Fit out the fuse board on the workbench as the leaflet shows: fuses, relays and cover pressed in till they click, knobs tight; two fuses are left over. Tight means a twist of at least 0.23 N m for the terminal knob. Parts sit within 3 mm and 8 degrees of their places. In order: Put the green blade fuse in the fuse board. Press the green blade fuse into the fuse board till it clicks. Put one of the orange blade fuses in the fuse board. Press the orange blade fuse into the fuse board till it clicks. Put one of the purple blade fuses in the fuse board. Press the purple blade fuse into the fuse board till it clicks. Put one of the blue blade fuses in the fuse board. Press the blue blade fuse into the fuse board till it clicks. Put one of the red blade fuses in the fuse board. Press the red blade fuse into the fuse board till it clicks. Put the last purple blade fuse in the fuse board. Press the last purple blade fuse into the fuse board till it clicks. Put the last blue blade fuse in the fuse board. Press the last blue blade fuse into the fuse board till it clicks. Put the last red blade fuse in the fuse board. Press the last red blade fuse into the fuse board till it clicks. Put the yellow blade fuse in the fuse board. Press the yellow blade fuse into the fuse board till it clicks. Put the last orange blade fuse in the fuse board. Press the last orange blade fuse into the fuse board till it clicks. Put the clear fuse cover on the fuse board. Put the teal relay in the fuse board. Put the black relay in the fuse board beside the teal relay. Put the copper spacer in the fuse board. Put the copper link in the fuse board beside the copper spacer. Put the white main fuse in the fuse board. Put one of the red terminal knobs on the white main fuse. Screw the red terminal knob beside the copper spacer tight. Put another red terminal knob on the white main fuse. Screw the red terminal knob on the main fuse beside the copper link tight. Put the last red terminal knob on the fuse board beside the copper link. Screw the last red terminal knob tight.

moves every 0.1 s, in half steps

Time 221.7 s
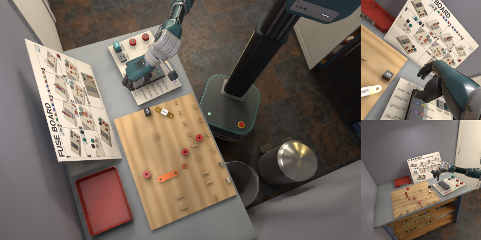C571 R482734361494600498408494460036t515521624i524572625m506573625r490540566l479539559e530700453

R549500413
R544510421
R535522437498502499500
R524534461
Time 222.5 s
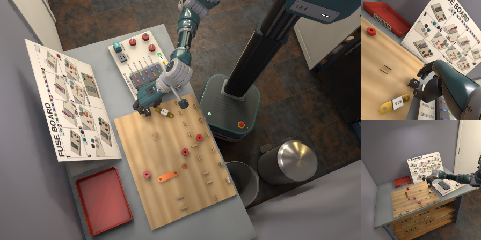C571 R490745344495600498407495462036t515521624i524572625m506573625r490540566l479539559e533708436

hold
R502500501
hold
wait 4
R503498504
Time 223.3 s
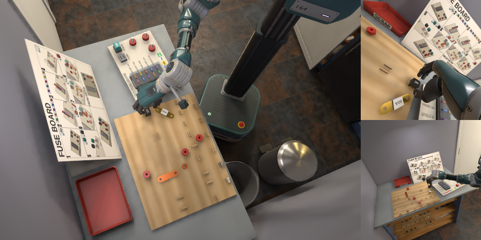C571 R490745344495600498407495462036t515521624i524572625m506573625r490540566l479539559e533708436

hold
hold
hold
R501510498
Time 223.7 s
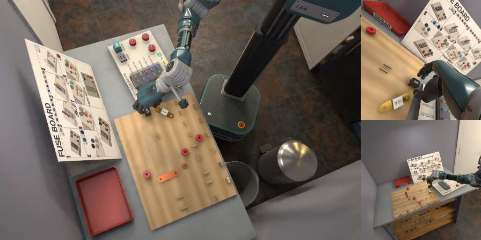C571 R490746344495600498408495462036t515521624i524572625m506573625r490540566l479539559e533708436

R499522497
R497526496e499500497
R497520498e497500498
R500510500e498500499
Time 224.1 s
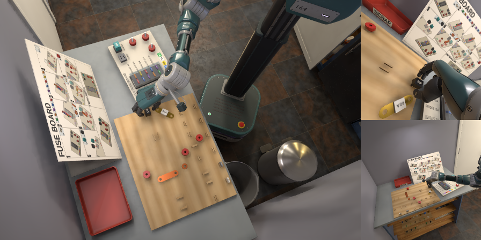C571 R489751344495600498407495462036t515521624i524572625m506573625r490540566l479539559e533709435

hold
hold
hold
Rt500503500i500497500m500497500
Rt500505500i500495500m500495500
